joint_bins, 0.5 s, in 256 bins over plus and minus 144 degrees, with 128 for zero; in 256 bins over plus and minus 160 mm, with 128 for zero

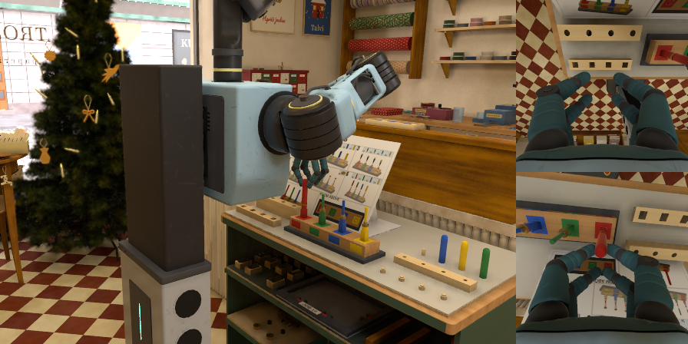R joints 111 -10 -113 75 -62 72 161, 417 116 157, 0 0 -100, -10 99 0, 12, tips 18 -15 131, 19 13 131, -19 8 129, -19 -9 129. L joints 117 77 -111 129 -82 90 -39, 371 282 195, 0 -1 -100, 0 -100 1, 30, tips 18 23 131, 19 -23 131, -19 -23 131, -19 23 131. Torso joints 690. Base. Camera -482 -801 481, 59 77 -23, 79 -61 1

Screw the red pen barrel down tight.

127 128 129 127 127 129 118 48 128 123 128 128 135 129 128 131 128 128 126 128 128 128 128 128 128 128 128 69 128 128 128 128 128 128 128 128 128 128 128 128 128 128 128 128
